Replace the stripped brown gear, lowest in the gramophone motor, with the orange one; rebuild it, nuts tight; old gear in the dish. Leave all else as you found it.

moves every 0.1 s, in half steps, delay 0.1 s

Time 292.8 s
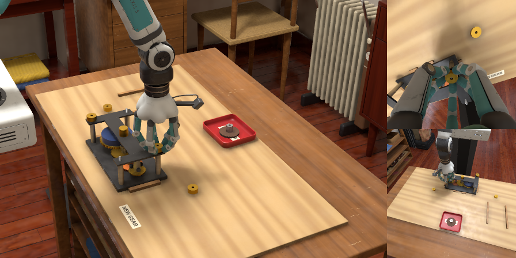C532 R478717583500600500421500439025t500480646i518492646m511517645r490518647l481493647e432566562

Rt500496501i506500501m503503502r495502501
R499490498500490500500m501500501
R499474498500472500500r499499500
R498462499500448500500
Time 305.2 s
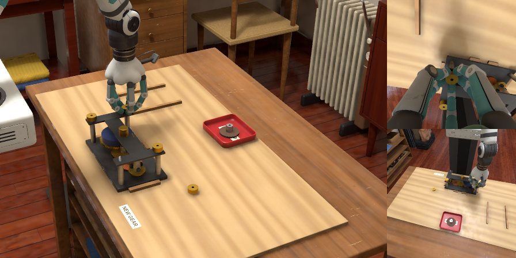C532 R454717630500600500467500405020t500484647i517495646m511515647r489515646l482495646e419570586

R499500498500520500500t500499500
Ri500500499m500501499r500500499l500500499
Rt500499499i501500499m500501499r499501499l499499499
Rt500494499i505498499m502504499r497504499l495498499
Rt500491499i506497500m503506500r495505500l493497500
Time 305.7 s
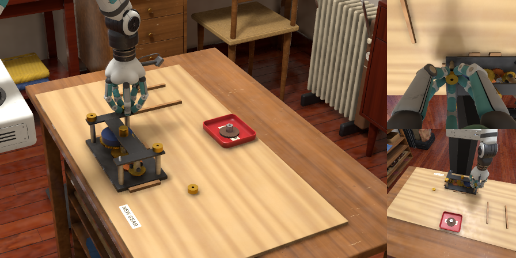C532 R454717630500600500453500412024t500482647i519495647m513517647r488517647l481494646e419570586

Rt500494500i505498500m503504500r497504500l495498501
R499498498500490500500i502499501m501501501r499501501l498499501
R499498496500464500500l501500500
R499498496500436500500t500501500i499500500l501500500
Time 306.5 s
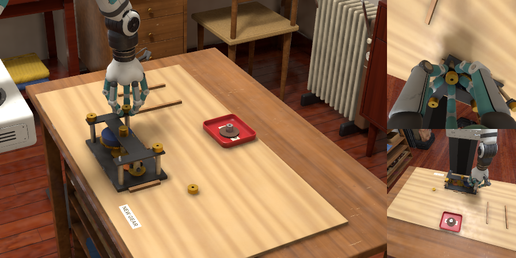C532 R454718630499600500514500401035t500475646i524492647m515521647r485521647l476492646e419570586

R499498498500394500500
R499498498500394500500
R499498498502392501500
R499498498502392501500
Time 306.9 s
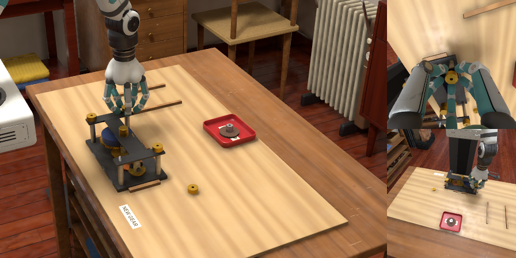C532 R454717630500600499580500440034t500475646i524492647m515521647r485520647l476492646e419570586

R499498498500394500500
R499498498500394500500
R499498498500394500500
R501498498500394500500
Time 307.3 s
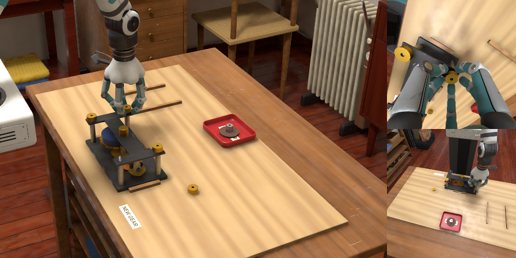C532 R454717630500600500599500516034t500475646i524492647m515521647r485520647l476492646e419570586

R501498498500392500500
R499498498500392500500
R499498498500394500500
R499498498500394500500
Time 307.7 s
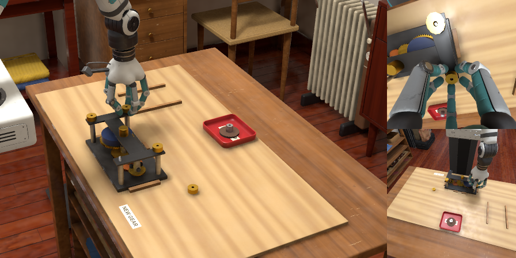C532 R454717630500600500558500582034t500475646i524492647m515521647r485520647l476492646e419570586

R501498498500394500500
R499498498500394500500
R499498498500392500500
R499498498500392500500
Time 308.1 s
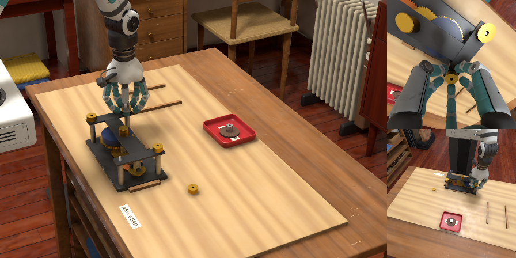C532 R454717630500600500483500598034t500475646i524492647m515521647r485520647l476492646e419570586

R501498498500394500500t500502501i497501500m498497500r502498500l502501501
R501498498500394500500t500504501i495502500m497495500r503496500l504501501
R499498498500398500500t500505500m497495500r503496500l505502500
R499498498500412500500t500506500i495502500m496495500r503496500l506502500
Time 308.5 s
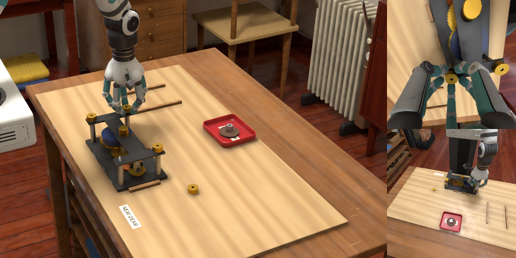C532 R454717630500600500417500556031t500477647i522493647m514519647r486519647l477492647e419570586

R499498498500436500500t500506500i495502500m496495500r504495500l506502500
R499498498500468500500t500501500i499500500m496495500r501499500l506502500
R499498498502500501500t500503498i496501498m498496498r503497498l503501498
R499500498502534501500t500508495i489503494m494491493r507491494l510503494
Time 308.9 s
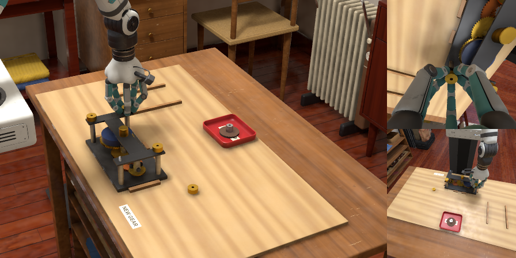C532 R454717630500600500401500512023t500481648i519494648m511515648r488516648l482494648e419570586

R501500498500562500500t500514493i483505490m490486489r511486490l516505490
R501498498500586500500t500515492i481507488m488484488r512484488l519505488
R499498498500600500500i482507489r511484489
R499498498500606500500m487485489
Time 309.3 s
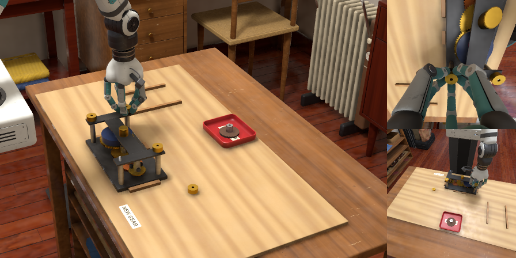C532 R454718630500600500410500543020t500482647i518494647m511514647r489515647l482495647e419570586

R499496498500606500500l518503490
R499496498500606500500
R499498498500608500500
R499498498500608500500
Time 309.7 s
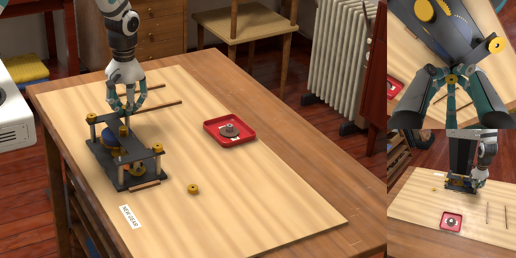C532 R454718630500600500475500597020t500482647i517494646m511514647r489515646l483495646e419570586

R499496498500606500500
R499496498500606500500
R499498496500606500500i483508490l519502490
R499498496500606500500
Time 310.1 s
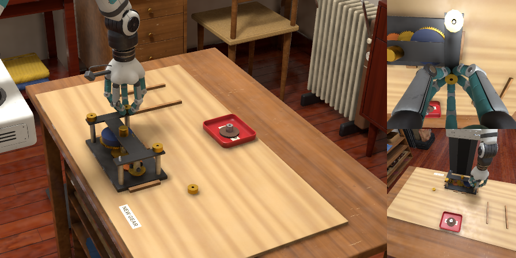C532 R454718630500600500552500586020t500482647i517494646m511514647r489515646l482495646e419570586

R499496498500608500500
R499496498500608500500
R499498496500606500500
R499498496500606500500
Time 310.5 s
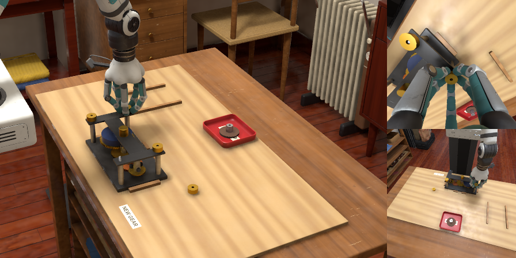C532 R454718630500600500597501523020t500482647i518495646m510514647r488514647l483495647e419570586

R499496498500606500500
R499496498500606500500
R499498498500606500500
R499496498500606500500t500513493r512486490l519502489
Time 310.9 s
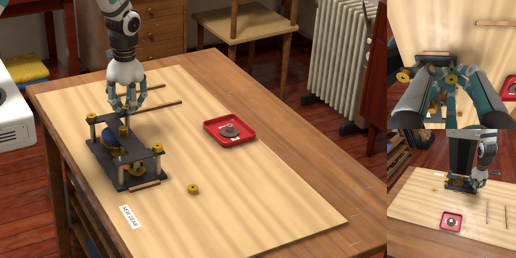C532 R454718630499600500585501447020t500482647i518495646m510514647r488514646l483495647e419570586

R499496498500608500500
R499498498500608500500
R499498498500606500500
R499496498498602499500t500509495i488506493m490489492r509490493l514501493
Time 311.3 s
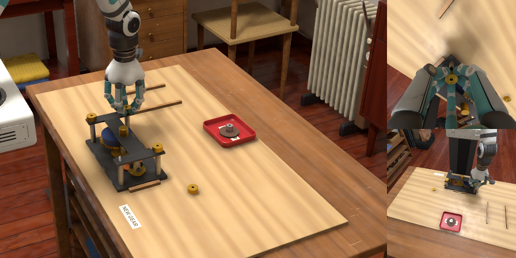C532 R454718630499600500522501402020t500482647i518495646m511514647r489515646l483495647e419570586

R499496498498588499500t500503499i496502498m497497498r503497498l504500498
R499498498501568498500t500499500i501500500m500501500r499500500l499500500
R499498498501538498500r499500500
Rt500499500m500501500r499500500
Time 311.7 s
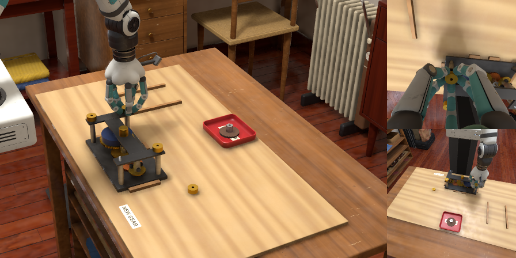C532 R454718630500600500463500407022t500481647i518494647m511515647r488515647l482495647e419570586

R499498498500502500500i501500499m500501499r500501499l500499499
Rt500497499i503499499m502503499r498503499l497498499
Rt500494499i505499499m504505499r497504499l494497499
Ri505499500m503504500r498504500l495498500
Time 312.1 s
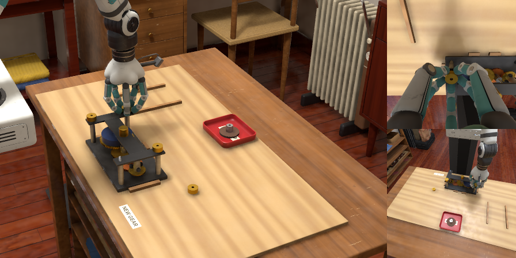C532 R454718630500600500453500412025t500479647i521493646m512516647r487517646l480494646e419570586

Rt500497500i502499500
R501498498500482500500i500500501l499500501
R501498498500456500500
R499498498502430501500t500501500
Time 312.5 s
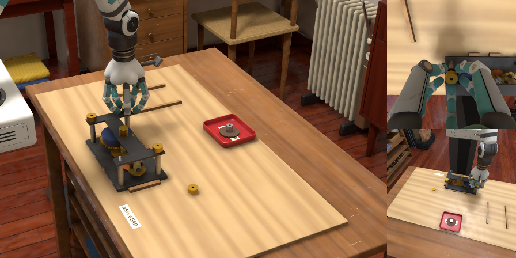C532 R454718630500600500458500409034t500474646i524492646m515520646r485520646l476492646e419570586

R499498498502410501500l501500500
R501496498500398500500
R501496498500394500500
R499498498500394500500
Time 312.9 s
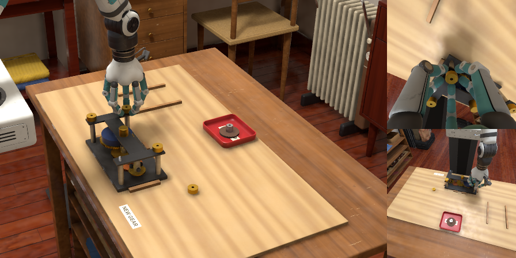C532 R454718630500600500519500402034t500475646i524493647m515520647r485520646l476492647e419570586

R499498498500396500500
R499498498500396500500
R499498498500396500500
R499498498500394500500
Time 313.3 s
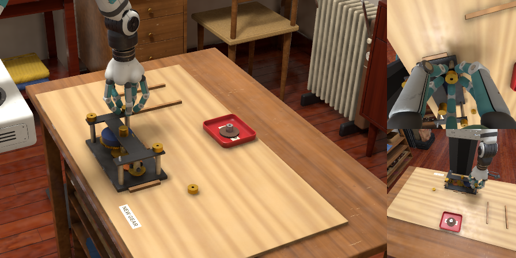C532 R454717630500600500582500443034t500475646i524493647m515520647r485520646l476492647e419570586

R501498498500394500500
R501498498500396500500
R499498498500396500500
R499498498500394500500
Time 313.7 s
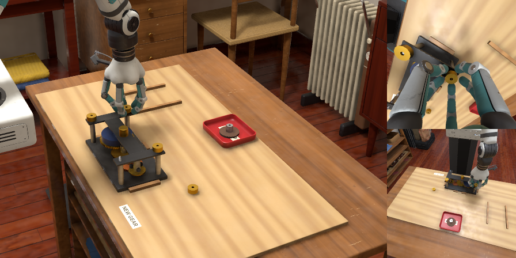C532 R454718630500600500598500518034t500475646i524493647m515520647r485520646l476492647e419570586

R499498498500394500500
R501498498500396500500
R499498498500396500500
R499498498500394500500
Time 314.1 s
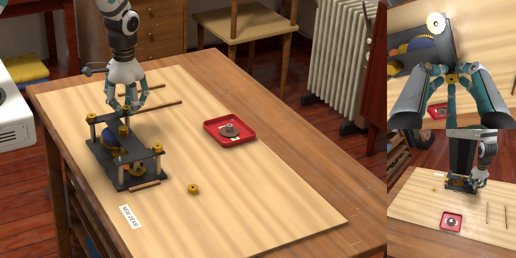C532 R454718630500600500557500582034t500475646i524493647m515520647r485520646l476492647e419570586

R499498498500394500500
R501498498500396500500
R501498498500396500500
R499498498500394500500i499500500
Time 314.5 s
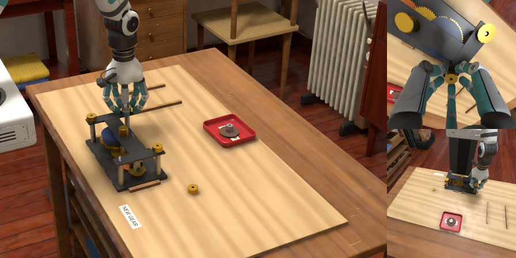C532 R454718630500600500482500598034t500475646i524493647m515520647r485520646l476492647e419570586

R499498498500394500500t500503501i496501500m498497500r502498501l504501500
R499498498500396500500t500504501i494502500m497496500r502497501l505502500
R499498498500404500500t500505500r503496500l505502500
R499498496500418500500t500506500i494502500m497496500r503495500l505502500
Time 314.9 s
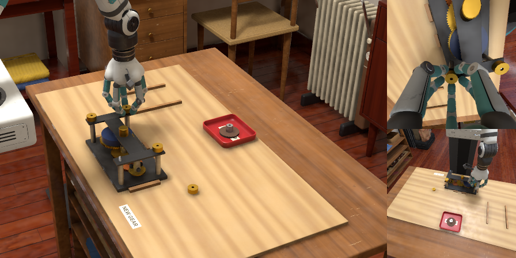C532 R454718630500600500424500565032t500477647i522493647m514519647r486520647l478493647e419570586

R499498498500446500500t500506500i499500499m497496500r503495500l505502500
R501498498t500501500m497496500r502497500l501500500
R499498498500512500500t500504497i494502497m497497498r503496497l505502497
R499500498500542500500t500509495i486504494m493491494r507490493l512504493
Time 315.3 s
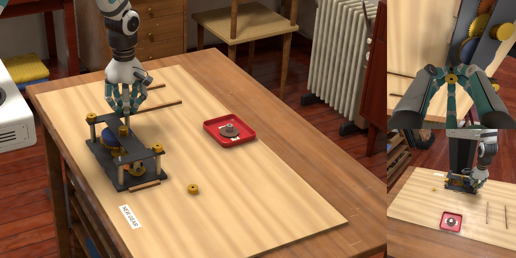C532 R454717630500600500402500520023t500481648i519494647m511516648r488516648l481494648e419570586

R499500498500568500500t500514492i481506490m490486489r511484489l519506489
R501498498501590498500t500515492i481507489m489486489r511483489l519506489
R501498498501602498500r510483489l519505489
R501498498500604500500
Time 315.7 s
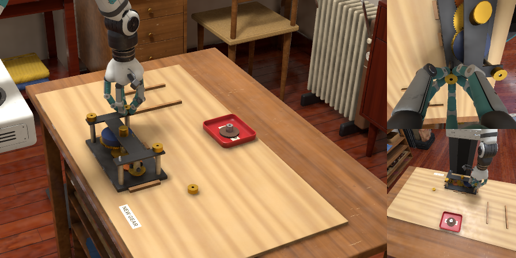C532 R454718630500600500421501562021t500482647i516494646m510514646r490516647l482495647e419570586

R501498498502604501500t500513493
R501498498500604500500r509483489
R501498498500606500500
R501498498500606500500
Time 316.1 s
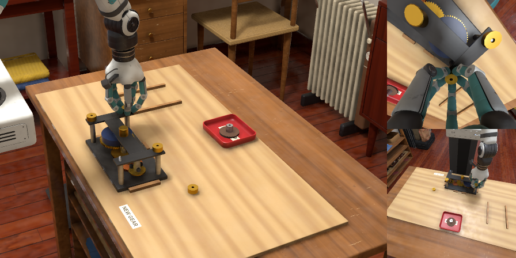C532 R454718630500600500487500599021t500482646i516494646m510514646r490516647l482495647e419570586

R501498498501604498500
R501498498501604498500i482508489r508482489
R501498496500606500500
R501498496500606500500
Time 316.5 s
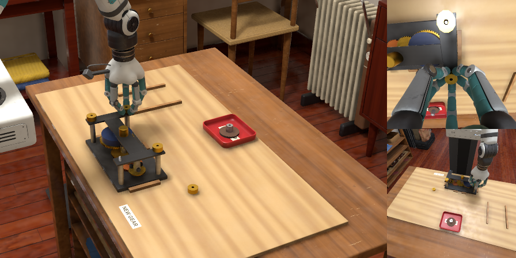C532 R454718630500600500560500580020t500482647i516494646m510514646r490516647l482495647e419570586

R499498496500604500500
R499498496500604500500
R499498496500606500500
R499498496500606500500
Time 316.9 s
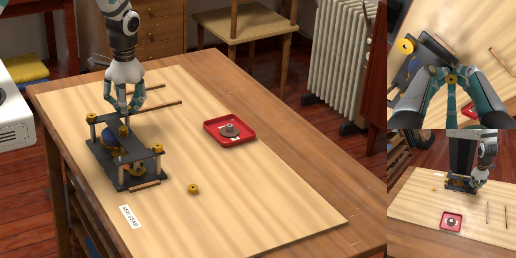C532 R454718630500600500597500524020t500482647i516495646m510514646r489516647l482494647e419570586

R499498496500604500500
R499498496500604500500
R497498495500606500500
R497496495500606500500m491486490r507482489
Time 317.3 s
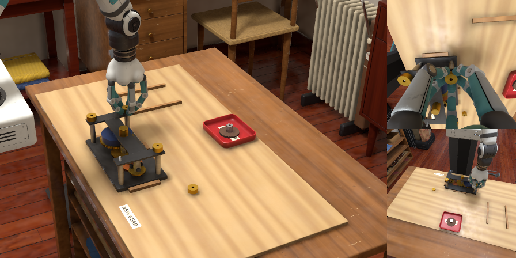C532 R454718630499600500580501441020t500482647i516495646m510514646r489516647l482494647e420570586

R497498495498604499500
R497498497498604499500
R497498497500604500500
R497498497500598500500t500507496i490505494m495492495r504489494l511503494
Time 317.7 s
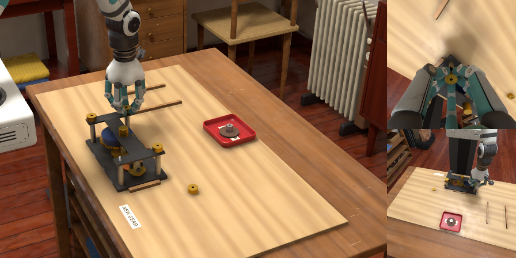C532 R454718630500600500515500401021t500482647i516495646m510514646r489515647l482494647e419570586

R497498497500582500500t500501500i499500500m499499500r501499500l501500500
R497498497500558500500t500499500i501500500m500501500r500501500l499500500
R499498498500528500500
R499498498500508500500t500499499i500500499m500501499r499500499l499500499
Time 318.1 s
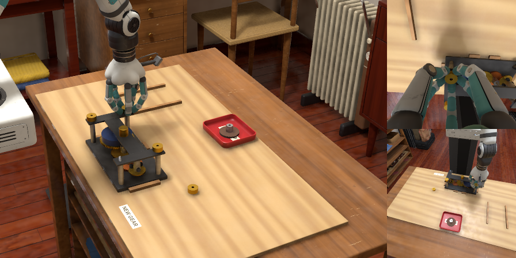C532 R454718630500600500456500410023t500480647i518494647m511515647r489517647l481494647e419570586

Ri500501499r499500499
Rt500496499i504500499m503503499r496503499l496498499
Rt500495500i506499500m503504500r496504500l496498500
Rt500496500i507499499r497503500
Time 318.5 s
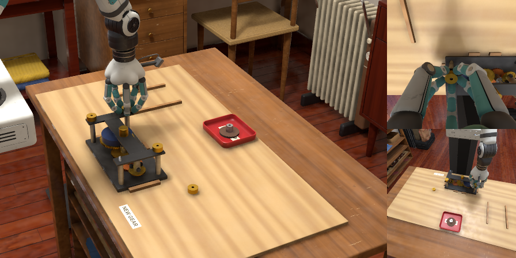C532 R454718630500600500453500412026t500479646i519493647m512516646r488518646l480494646e419570586

R499498498500492500500i503499500
R499498498500466500500m501501501
R500498500500438500500
R500498500500416500500
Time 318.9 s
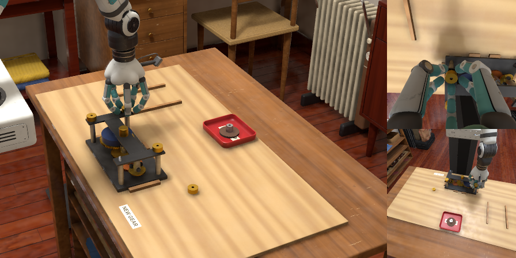C532 R454718630500600500458500409034t500475646i524492646m514520646r485521646l477492647e419570586

R499498498500402500500
R499498498500396500500r501500500
R499498498502396501500
R499498498502396501500
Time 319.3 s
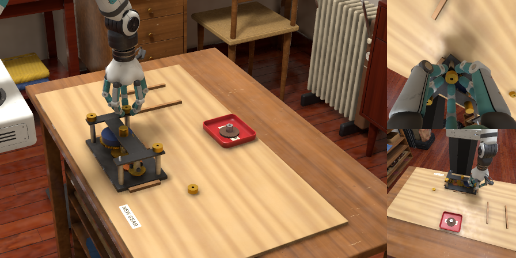C532 R454718630500600500531500405035t500475646i524492646m515520647r485521646l477492647e419570586

R499498498500396500500
R501498498500396500500
R501498498500396500500
R499498498500396500500
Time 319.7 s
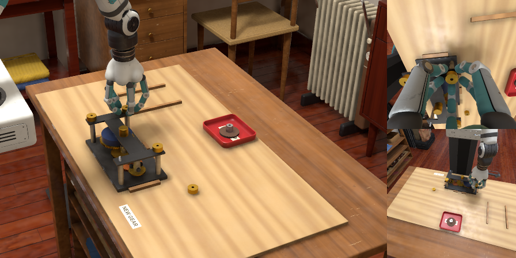C532 R454718630500600500589500453035t500475646i524492646m515520647r486521646l476492647e419570586

R499498498500396500500
R499498498500396500500
R499498498500396500500
R499498498500396500500
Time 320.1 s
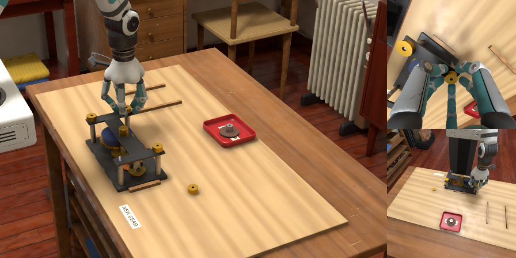C532 R454718630500600500596500529035t500475646i524492646m515520647r486521646l476492647e419570586

R501498498500396500500
R501498498500396500500
R499498498499396502500
R499498498499396502500
